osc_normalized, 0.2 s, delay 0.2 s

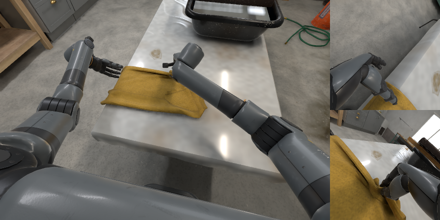R 680 74 761, 10 4 -99, 95 29 11, 0, tips 15 37 124, 24 51 125, 6 52 126, -13 48 121. L 693 396 705, 26 -87 -41, -43 -49 76, 92, tips 16 8 124, 29 -101 125, 6 -101 125, -17 -101 122. Base. Head 12 57. Camera 119 15 1278, 53 11 -84, 21 -98 0

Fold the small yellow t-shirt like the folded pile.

[0.000, 0.000, 0.000, 0.000, 0.000, 0.000, 1.00, 0.000, 0.000, 0.000, 0.000, 0.000, 0.000, 0.000, 0.000, 0.000, 0.000, 0.000, 0.000, -0.027, -0.032, 0.021, 0.000, 0.000, 0.000, -0.94, 0.000, 0.000, 0.000, 0.000, 0.000, 0.000, 0.000, 0.000, 0.000, 0.000, 0.000, 0.000, 0.000, 0.000, 0.000, 0.000, 0.000]
